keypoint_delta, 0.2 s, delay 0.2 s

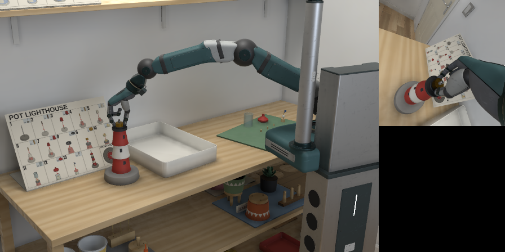R -266 599 1726, 0 100 2, -100 0 5, 11, tips 9 28 125, 20 65 125, 7 44 70. Base. Camera 833, 0 33 94, 100 0 0

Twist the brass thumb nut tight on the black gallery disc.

R500500500505499500496499501t508496499i494506500m500500500 B500500500
